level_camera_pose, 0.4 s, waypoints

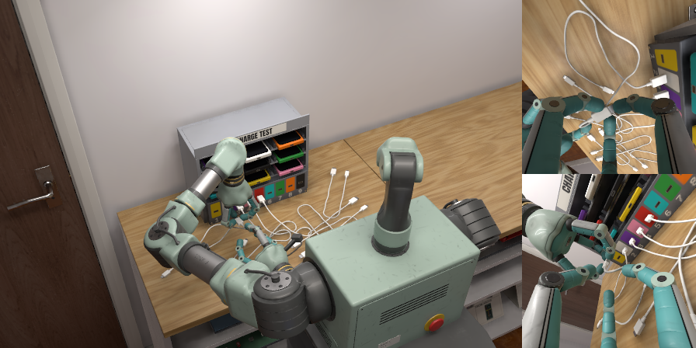R -72 1157 1075, -54 1 84, 0 100 -1, 44, tips 0 -30 146, 26 15 147, -26 15 146. L -107 1157 1133, 1 100 -1, -54 1 84, 16, tips 0 15 132, 16 -7 132, -15 -7 133. Base. Camera 1253, -2 66 75, 100 3 0
R482789519446501584500600499044t500500500i500500500m500500500 L473789533501600499446501584016t500500500i500500500m500500500 B500500500

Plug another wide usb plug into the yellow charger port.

R479789523446510584506600492034t500505500i495497500m504498500 L473789533500600499446501584002i488501493m512500493
